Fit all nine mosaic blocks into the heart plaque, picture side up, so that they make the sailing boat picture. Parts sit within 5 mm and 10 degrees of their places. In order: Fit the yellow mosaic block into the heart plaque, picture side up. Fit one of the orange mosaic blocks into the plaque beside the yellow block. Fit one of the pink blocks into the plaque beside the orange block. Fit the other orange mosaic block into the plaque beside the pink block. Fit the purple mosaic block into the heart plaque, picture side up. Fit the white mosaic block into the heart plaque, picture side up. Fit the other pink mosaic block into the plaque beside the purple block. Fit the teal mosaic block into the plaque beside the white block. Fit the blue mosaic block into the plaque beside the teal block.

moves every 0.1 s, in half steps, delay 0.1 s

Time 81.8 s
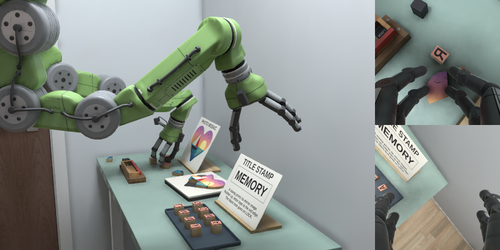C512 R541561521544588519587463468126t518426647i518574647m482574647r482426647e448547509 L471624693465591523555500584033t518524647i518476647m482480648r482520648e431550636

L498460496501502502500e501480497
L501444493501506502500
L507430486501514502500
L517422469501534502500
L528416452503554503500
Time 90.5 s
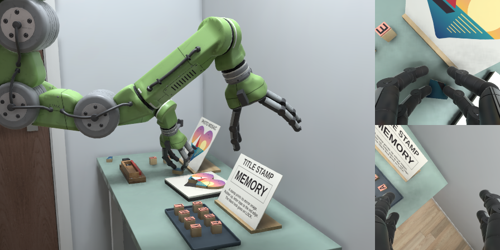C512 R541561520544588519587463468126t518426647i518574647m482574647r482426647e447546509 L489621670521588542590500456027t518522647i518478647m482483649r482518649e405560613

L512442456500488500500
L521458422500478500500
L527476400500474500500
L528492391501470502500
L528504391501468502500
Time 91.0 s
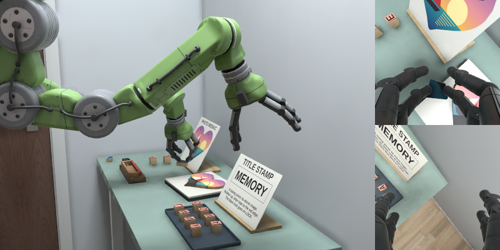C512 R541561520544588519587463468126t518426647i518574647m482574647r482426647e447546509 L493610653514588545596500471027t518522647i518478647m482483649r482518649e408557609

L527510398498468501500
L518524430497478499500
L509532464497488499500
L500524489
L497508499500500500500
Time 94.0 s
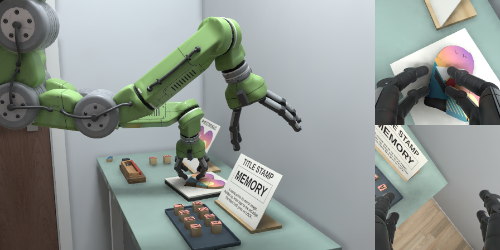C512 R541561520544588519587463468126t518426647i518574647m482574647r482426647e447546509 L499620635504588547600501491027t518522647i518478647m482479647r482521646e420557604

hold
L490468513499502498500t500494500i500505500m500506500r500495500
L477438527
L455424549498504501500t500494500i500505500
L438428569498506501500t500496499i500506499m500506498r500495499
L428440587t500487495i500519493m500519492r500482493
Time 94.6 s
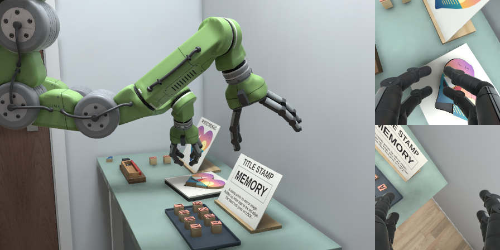C512 R541561520544588519587463468126t518426647i518574647m482574647r482426647e447546509 L493608642506589546599500489016t518516647i518483647m482485647r482516646e414555605

L423456595499498503500t500499500i500501500m500500499r500499500
L421470600499494503500i500497501m500496501
L422480604501490502500m500491503r500507503
L420488605501488502500t500503501
L419492603500490500500m500498501
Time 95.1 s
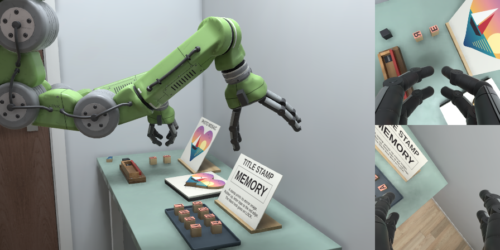C512 R541561520544588519587463468126t518426647i518574647m482574647r482426647e447546509 L473599668504589545600500492011t518514647i518486646m482486646r482514646e400554610

L414496601500490500500
L413498599501492502500
L410500596499494503500
L409504592498498501500
L408508591498500501500
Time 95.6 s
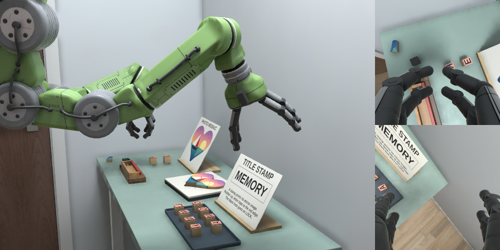C512 R541561520544588519587463468126t518426647i518574647m482574647r482426647e447546509 L450598694501590544600500499013t518515647i518486646m482485646r482514646e395554614

L406514587498500501500
L404528581
L406542572500502500500
L416560559
L432570544
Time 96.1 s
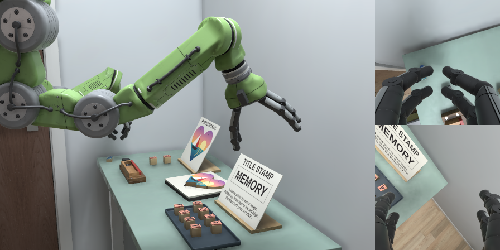C512 R541561521544588519587463468126t518426647i518574647m482574647r482426647e447546509 L425606715501591542600500497013t518515647i518486646m482485646r482514646e391556620

L456568525503502501500
L479552511
L493530503
L497510499
hold
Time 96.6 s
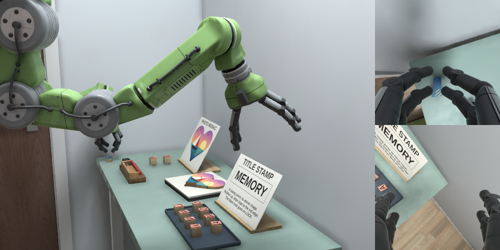C512 R541561521544588519587463468126t518426647i518574647m482574647r482426647e447546509 L417619721501591542600500496013t518515647i518486646m482485646r482514646e390561622

hold
hold
L497512499500496500500
L497526499499492498500
L497528499
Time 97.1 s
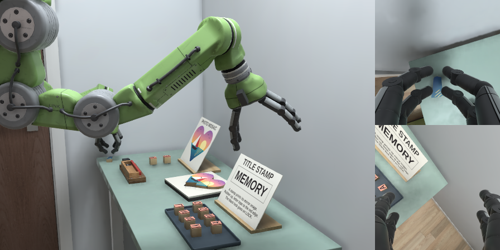C512 R541561520544588519587463468126t518426647i518574647m482574647r482426647e447546509 L417621720500591542600500498013t518515647i518486646m482485646r482514646e390561622

L498518501500498500500
L499510498
L499502498
hold
hold
Lm500509499r500492499
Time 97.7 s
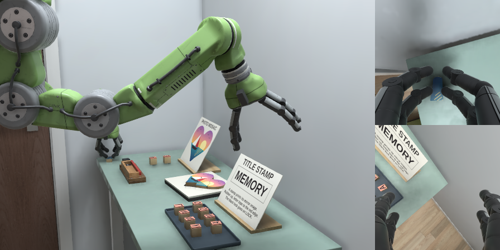C512 R541561521544588519587463468126t518426647i518574647m482574647r482426647e447546509 L417625721500591542600500500013t518515647i518486646m482485646r482514646e390562622

hold
hold
Lm500507499r500493499
Lm500511497r500489497
Lm500515495r500485495
Lm500518492r500482492
Lm500519491r500481491
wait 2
L498498501
L498496501
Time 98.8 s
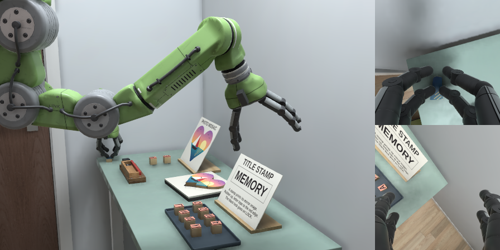C512 R541561520544588519587463468126t518426647i518574647m482574647r482426647e447546509 L417625721500591542600500500013t518515647i518486646m482490648r482510648e390562622

L498490501
L501480497500498500500
L508458492500496500500
L517438484500494500500
L543428469502488499500
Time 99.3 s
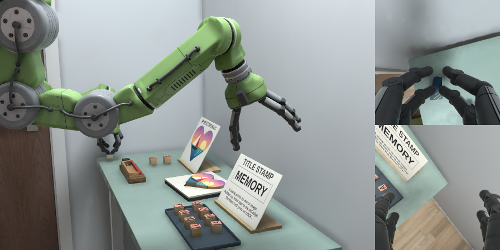C512 R541561521544588519587463468126t518426647i518574647m482574647r482426647e447546509 L418618720499591542600500502013t518515647i518486646m482490648r482510648e390561622

L569430452502482499500
L585444439500478500500
L590460430498476501500
L589474424498476501500
L587484418496476500500
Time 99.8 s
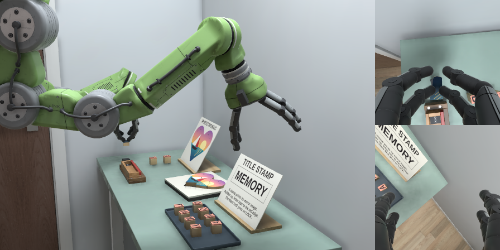C512 R541561520544588519587463468126t518426647i518574647m482574647r482426647e447546509 L438604705492590542598500520013t518515647i518486646m482490648r482510648e395557619

L582496411495478498500
L579500409494478496500
L576504407493476499500
L579500409495474498500
L579500409497470497500
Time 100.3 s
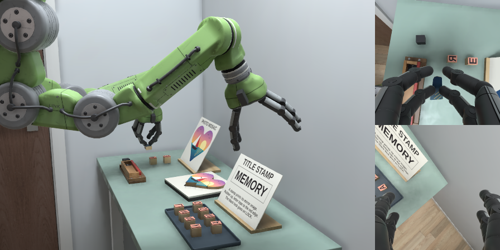C512 R541561520544588519587463468126t518426647i518574647m482574647r482426647e447546509 L462603679483592535590500543013t518515647i518486646m482490648r482510648e407554618

L579500409497468499500
L580498410497466499500
L577498409499462498500
L574500406500458500500
L568504404500456500500
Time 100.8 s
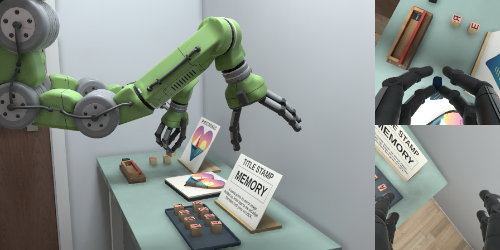C512 R541561520544588519587463468126t518426647i518574647m482574647r482426647e447546509 L481603657474592529574500568013t518515647i518486646m482490648r482510648e421550616

L556510401501452502500
L543520400501448502500e570478481
L528532406501446502500
L514544420501450502500
L506548446500466500500
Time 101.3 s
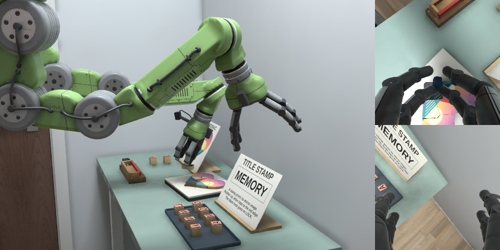C512 R541561520544588519587463468126t518426647i518574647m482574647r482426647e447546509 L494610629460590514532499595013t518515647i518486646m482490648r482510648e442545611

L501544471499482498500
L498528490
L497510499497498499500
L496500502
hold
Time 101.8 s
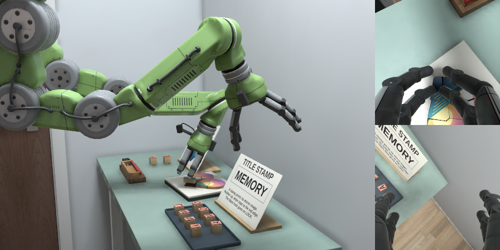C512 R541561520544588519587463468126t518426647i518574647m482574647r482426647e447546509 L494617625459591510524500597013t518515647i518486646m482490648r482510648e444549610

hold
hold
L496498502
hold
L496498502
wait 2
L497502499
L497504499500498500500
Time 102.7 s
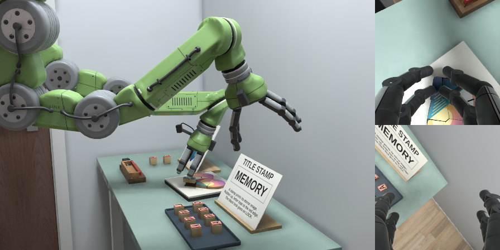C512 R541561520544588519587463468126t518426647i518574647m482574647r482426647e447546509 L494617625459591510524500597013t518515647i518486646m482490648r482510648e444549610

L497508499
L498512501
L502510504
L504504505
L502502504
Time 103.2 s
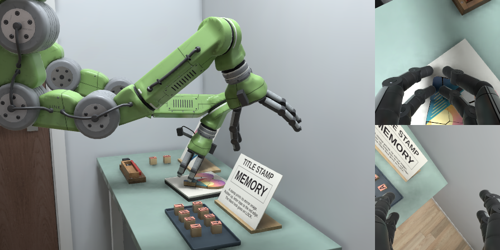C512 R541561520544588519587463468126t518426647i518574647m482574647r482426647e447546509 L495620626459591509523500597013t518515647i518486646m482490648r482510648e444549611

L498504501
L496504500
hold
hold
L496498502
hold
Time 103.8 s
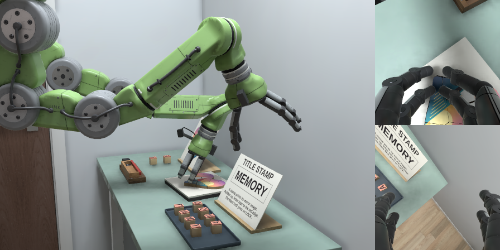C512 R541561520544588519587463468126t518426647i518574647m482574647r482426647e447546509 L495621626459591509523500597013t518515647i518486646m482490648r482510648e445550611

hold
Lm500498500r500502500
Lm500496500r500504500
Lm500495500r500505500
hold
Lm500499499r500501499
Lm500500499
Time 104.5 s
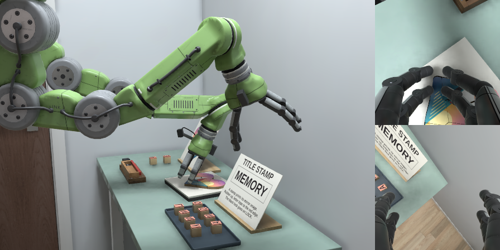C512 R541561520544588519587463468126t518426647i518574647m482574647r482426647e447546509 L495621626459591509523500597013t518515647i518486646m482485648r482515648e445550611

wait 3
L500476504501500497500t500505500i500495501m500495500r500506500
L505452511500498494500t500511500i500489501m500489500r500511500
L516440528496496484500t500515500i500484500m500484500r500516500
L524440546494496474500t500517500i500482500m500482500r500518500
L517444562492492464500t500518500i500481500m500481500r500519500
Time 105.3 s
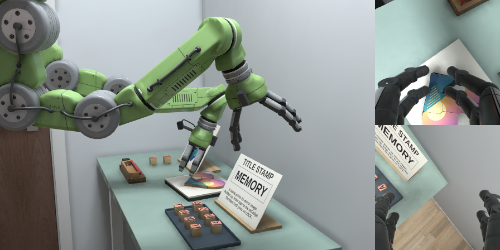C512 R541561520544588519587463468126t518426647i518574647m482574647r482426647e447546509 L498611630466594507521500598037t518527647i518474647m482474647r482526647e442548614

L502450568492486460500t500518500i500481500m500481500r500519500
L485444558493486457500t500518500i500481500m500481500r500519500
L473434539494490459500t500513499i500486499m500486499r500514499
L460426512495494463500
L450426488497498467500t500503500
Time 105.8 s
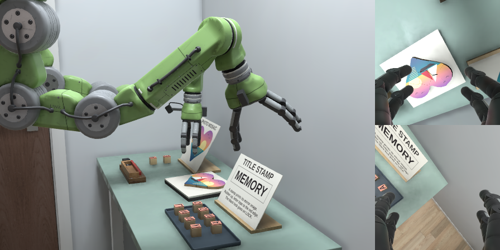C512 R541561521544588519587463468126t518426647i518574647m482574647r482426647e447546509 L498598643499600500512500599086t518551647i518450647m482450647r482550647e428554619

L438446465497504477500
L432472452496510486500m500499500r500501500
L435504449498514494500
L445526451499514503500
L461536464500512504500
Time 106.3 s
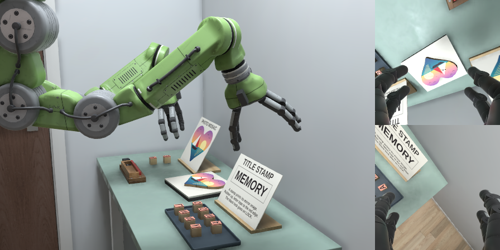C512 R541561520544588519587463468126t518426647i518574647m482574647r482426647e447546509 L483586635520598497517499599092t518554647i518446646m482446646r482554646e407561612

L478536479
L489522489499502503500
hold
hold
L498500501
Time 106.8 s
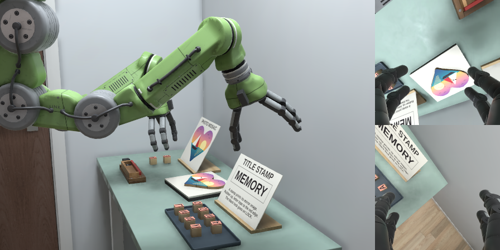C512 R541561520544588519587463468126t518426647i518574647m482574647r482426647e447546509 L478593630517598496522500597092t518554647i518446646m482446646r482554646e401564609

hold
hold
hold
hold
hold
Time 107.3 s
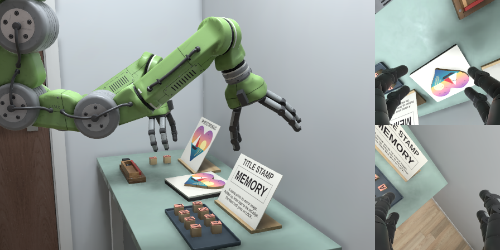C512 R541561520544588519587463468126t518426647i518574647m482574647r482426647e447546509 L478593630517598496522500598092t518554647i518446646m482446646r482554646e401564609

hold
hold
hold
hold
hold
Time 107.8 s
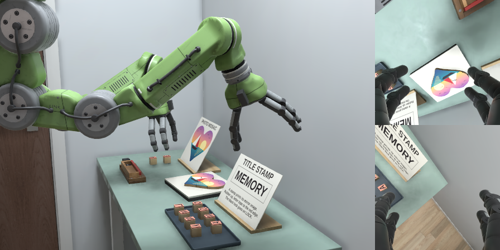C512 R541561520544588519587463468126t518426647i518574647m482574647r482426647e447546509 L478593630517598496522500598092t518554647i518446646m482446646r482554646e401564609

done
